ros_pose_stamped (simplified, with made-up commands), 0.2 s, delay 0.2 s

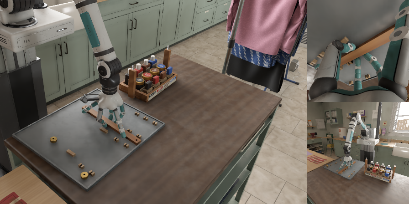R 574 3 903, 1 0 -100, 5 100 0, 33, tips 0 -24 146, 112 -36 130, 14 20 146, -15 20 146, -112 -36 130. Base. Camera 1215 -725 1683, -43 70 -57, 82 57 9
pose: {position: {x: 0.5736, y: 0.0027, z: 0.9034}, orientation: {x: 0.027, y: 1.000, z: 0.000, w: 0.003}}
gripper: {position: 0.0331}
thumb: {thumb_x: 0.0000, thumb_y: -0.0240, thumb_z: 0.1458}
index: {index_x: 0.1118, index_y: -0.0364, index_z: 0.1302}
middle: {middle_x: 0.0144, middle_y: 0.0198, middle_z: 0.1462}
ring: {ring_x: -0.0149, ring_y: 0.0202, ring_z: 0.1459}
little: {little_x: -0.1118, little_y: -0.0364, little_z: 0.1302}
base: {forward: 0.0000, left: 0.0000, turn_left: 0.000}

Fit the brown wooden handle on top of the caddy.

pose: {position: {x: 0.5737, y: 0.0023, z: 0.9026}, orientation: {x: 0.028, y: 1.000, z: 0.000, w: 0.003}}
gripper: {position: 0.0212}
thumb: {thumb_x: 0.0000, thumb_y: -0.0158, thumb_z: 0.1429}
index: {index_x: 0.1085, index_y: -0.0354, index_z: 0.1329}
middle: {middle_x: 0.0097, middle_y: 0.0129, middle_z: 0.1436}
ring: {ring_x: -0.0113, ring_y: 0.0144, ring_z: 0.1440}
little: {little_x: -0.1081, little_y: -0.0353, little_z: 0.1325}
